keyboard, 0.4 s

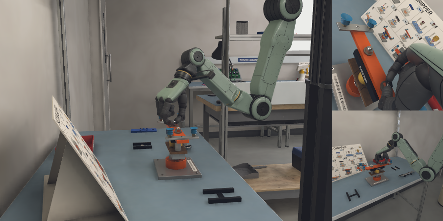R 22 242 1126, -1 100 0, -72 0 -69, 3, tips 22 40 128, 25 70 131, 8 53 80, -13 49 72. Base. Camera 389, 0 17 99, 100 1 0

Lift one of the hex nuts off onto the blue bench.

> r10 s1 q8 x3 middle 0 1 -4 ring 0 1 -3
